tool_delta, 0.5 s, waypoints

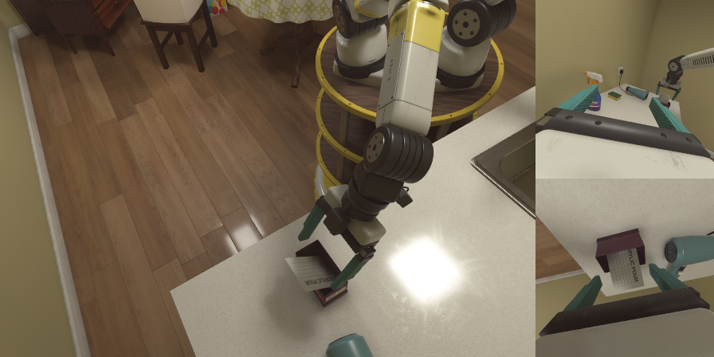R 27 665 269, -44 87 -24, 48 0 -87, 102. L 534 517 453, -55 7 -83, -83 4 56, 110. Camera 785, -9 82 57, 99 11 0

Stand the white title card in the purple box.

R507487410 L500500500500500500500
